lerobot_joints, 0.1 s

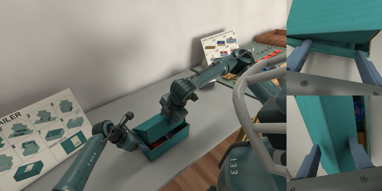R joints 116 19 -94 109 93 -87 2, 422 -14 159, 37 -1 -93, -93 3 -37, 51. L joints 102 54 -101 105 -56 61 -51, 447 128 93, -2 -60 -80, -100 5 -2, 79. Torso joints 254. Base. Camera 84 312 633, 68 -43 -59, -59 -80 -10
{"right_j1.pos": 116.0, "right_j2.pos": 18.9, "right_j3.pos": -93.8, "right_j4.pos": 108.8, "right_j5.pos": 93.0, "right_j6.pos": -87.1, "right_j7.pos": 1.6, "right_grip.pos": 46, "left_j1.pos": 102.4, "left_j2.pos": 54.3, "left_j3.pos": -100.7, "left_j4.pos": 104.7, "left_j5.pos": -55.5, "left_j6.pos": 61.5, "left_j7.pos": -51.5, "left_grip.pos": 72, "t1.pos": 254.0, "forward.pos": 0.0, "left.pos": 0.0, "turn_left.pos": 0.0}

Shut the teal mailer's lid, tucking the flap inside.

{"right_j1.pos": 114.2, "right_j2.pos": 18.4, "right_j3.pos": -96.4, "right_j4.pos": 112.7, "right_j5.pos": 87.5, "right_j6.pos": -85.0, "right_j7.pos": 6.2, "right_grip.pos": 46, "left_j1.pos": 101.8, "left_j2.pos": 53.6, "left_j3.pos": -101.6, "left_j4.pos": 104.4, "left_j5.pos": -56.5, "left_j6.pos": 61.4, "left_j7.pos": -51.3, "left_grip.pos": 72, "t1.pos": 253.1, "forward.pos": 0.1, "left.pos": -0.2, "turn_left.pos": 0.0}
